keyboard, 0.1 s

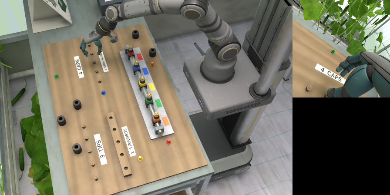R -225 1026 933, -3 100 -8, -100 -3 -6, 36, tips 13 14 105, 20 63 105, 5 64 105. Base. Camera 1135, 0 82 57, 100 0 0

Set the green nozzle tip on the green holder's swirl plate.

> a21 f7 s5 i1 j1 x4 thumb 0 -3 1 index 0 2 1 middle 0 2 1
